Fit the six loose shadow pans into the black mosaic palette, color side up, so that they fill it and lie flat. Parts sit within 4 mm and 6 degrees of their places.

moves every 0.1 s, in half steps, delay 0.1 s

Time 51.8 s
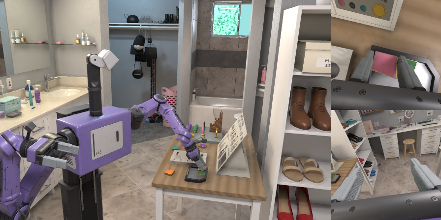C516 R427603467598518492492502400094e357673489 L562693621554584492484501401048e494614693

L500500500
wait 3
R500496500 L500496500
R500484500e500484500 L500484500e500484500
R500466500e500466500 L500466500e500466500
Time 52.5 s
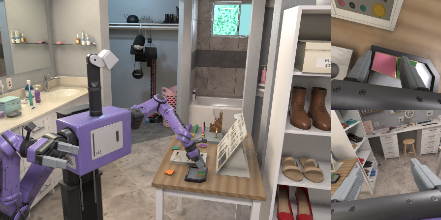C516 R427603467598518492492502400094e357672489 L562692621554584492484501401056e494614693

R500448500e499448497 L500448500e499450502
R500436500e499438493 L500436500e496444502
R500434500e499436493 L500434500e496442502
R500436500e500438496 L500436500e497440501
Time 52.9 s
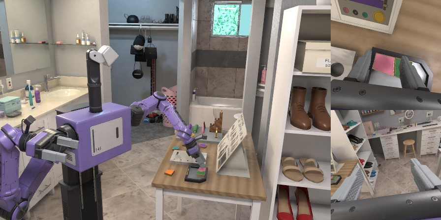C516 R427595467598519492492502400094e357664488 L562685621554584492484501401056e494606693

R500440500e500442500 L500440500e500440500
R500442500e500442500 L500442500e500440500
R500444500e501444503 L500444500e500442500
R500454500e500452512 L500454500e504444498
